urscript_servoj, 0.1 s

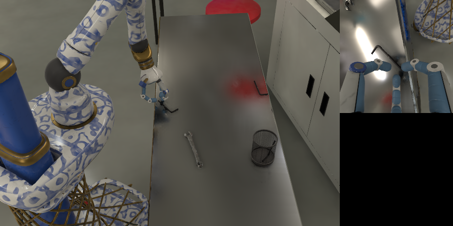R joints 26 44 23 126 108 -42 162, 390 -132 767, -10 -39 -92, 21 89 -40, 24, tips 0 -20 133, 18 10 132, -17 10 132. Torso joints 515. Camera -619 -870 1855, 60 42 -68, 52 -85 -5
servoj([0.4507, 0.7705, 0.3968, 2.1943, 1.8882, -0.7265, 2.8242])
rq_move(211)
set_thumb([0.000, -0.020, 0.133])
set_index([0.018, 0.010, 0.132])
set_middle([-0.017, 0.010, 0.132])
set_torso([0.515])

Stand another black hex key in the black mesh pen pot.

servoj([0.4511, 0.7748, 0.3848, 2.2024, 1.8612, -0.7122, 2.8283])
